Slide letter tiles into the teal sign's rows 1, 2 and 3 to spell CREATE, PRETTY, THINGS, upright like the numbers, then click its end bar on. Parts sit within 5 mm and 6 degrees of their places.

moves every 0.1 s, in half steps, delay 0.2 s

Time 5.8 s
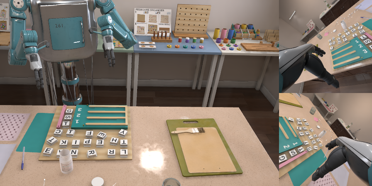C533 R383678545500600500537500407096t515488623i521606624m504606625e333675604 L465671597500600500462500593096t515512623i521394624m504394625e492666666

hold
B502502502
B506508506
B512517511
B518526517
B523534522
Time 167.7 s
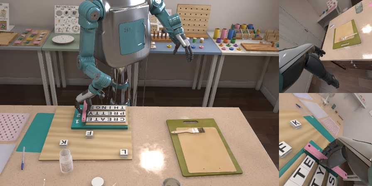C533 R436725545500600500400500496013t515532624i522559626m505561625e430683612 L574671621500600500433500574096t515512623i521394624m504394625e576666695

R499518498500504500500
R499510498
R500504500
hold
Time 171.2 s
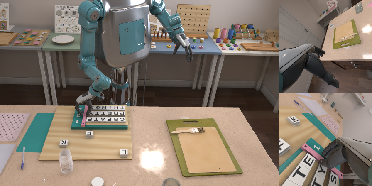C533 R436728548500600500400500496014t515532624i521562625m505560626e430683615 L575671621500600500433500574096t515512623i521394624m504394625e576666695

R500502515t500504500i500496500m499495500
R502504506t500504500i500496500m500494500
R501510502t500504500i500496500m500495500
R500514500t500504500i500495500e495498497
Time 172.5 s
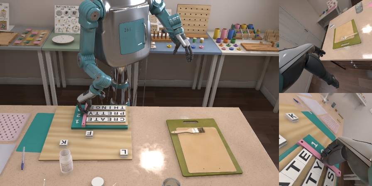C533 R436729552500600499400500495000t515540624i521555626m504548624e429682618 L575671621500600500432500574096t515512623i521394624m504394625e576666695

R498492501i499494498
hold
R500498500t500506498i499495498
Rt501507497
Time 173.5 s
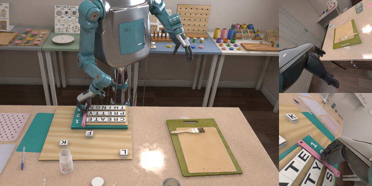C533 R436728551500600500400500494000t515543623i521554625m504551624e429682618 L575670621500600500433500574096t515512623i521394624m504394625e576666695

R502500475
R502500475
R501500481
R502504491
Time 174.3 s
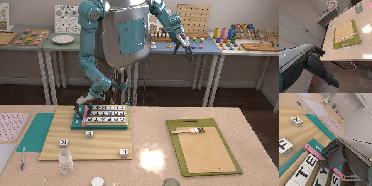C533 R436730545500600500400500494024t515527624i521566625m504566625e431683613 L575671621500600500433500574096t515512623i521394624m504394625e576666695

R500506500
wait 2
Rt500504500i500497500m500495500
R499504498
Ri500497500
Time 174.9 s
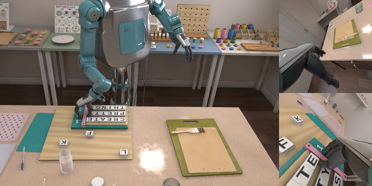C533 R436731545500600500400500494024t515527624i521566625m504566625e431683613 L575671621500600500433500574096t515512623i521394624m504394625e576666695

Ri499500500m500499499
R498502501t502510498i499496499m500497499
Rt502518495i499491498m500495498
R500500500t502518494i500490497m500494498
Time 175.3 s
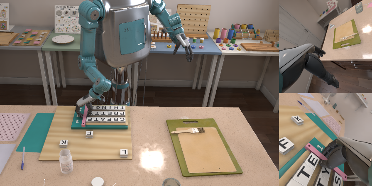C533 R436731545500600500400500494019t514529624i521563625m504562625e431683613 L575671621500600500432500574096t515512623i521394624m504394625e576666695

Rt501513496i500494498
Rt501511497
Rt501510498i500496499m500496499
Rt501509498
Rt501508498i500497499
Rt500505498i500498499m501498499
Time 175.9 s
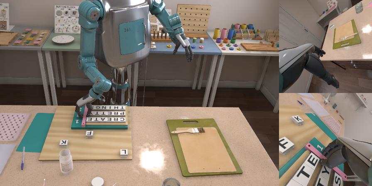C533 R436731545500600500400500494014t515532624i521562624m504561625e431683613 L575671621500600500433500574096t515512623i521394624m504394625e576666695

Rt500503499i500499499m500499499
R498502501t500501500i500499500m499500500
R500500500t500499500i500501500m500501500
R500496500t500499500i500502500m500502500
R500486500t500498500i500503500m500503500
R498468501t500498500i500503500m500503500
R497450505500496500500t500492500i500509501m500508500
R494436510500488500500t500487500i500514501m500513500e487500512
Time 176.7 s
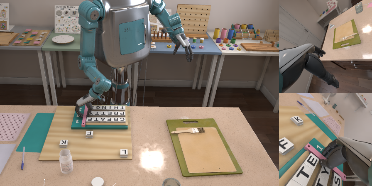C533 R436730545500600500400500494018t515530624i521564624m504564625e431683613 L574671621500600500433500574096t515512623i521394624m504394625e576666695

R489430520500476500500t500483500i500518501m500517500e487500530
R484428531502464499500t500486500m500513500e473496547
R481434536502460499500i500506500e457490547
R480444534501460502500
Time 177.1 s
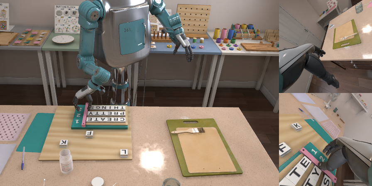C533 R434715548500600499402500482050t515515624i521581626m504580625e427682618 L575671621500600500432500574096t515512623i521394624m504394625e576666695

R484460525501468502500
R492478515500482500500
R498490507500492500500
hold
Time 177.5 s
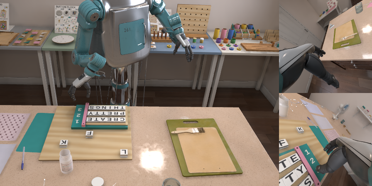C533 R431705554500600500409500459060t515509624i521584626m504584625e419680624 L574670621500600500433500574096t515512623i521394624m504394625e576666695

hold
hold
hold
hold
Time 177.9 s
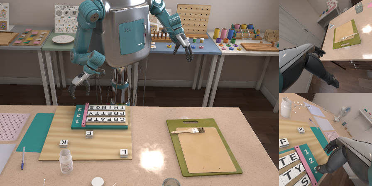C533 R431704555500600499410499456060t515509624i521584626m504584625e417679625 L575671621500600500433500574096t515512623i521394624m504394625e576666695

hold
hold
hold
hold
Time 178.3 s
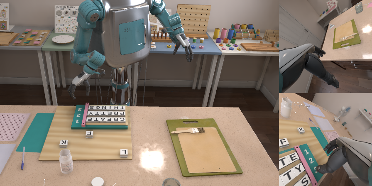C533 R431704555500600500410499456060t515509624i521584626m504584625e417679625 L575671621500600500433500574096t515512623i521394624m504394625e576666695

hold
hold
hold
hold
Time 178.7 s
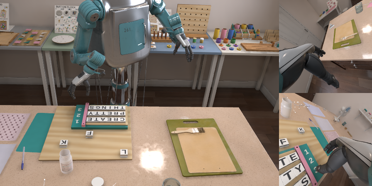C533 R431704555500600500410499456060t515509624i521584626m504584625e417679625 L575671621500600500433500574096t515512623i521394624m504394625e576666695

done
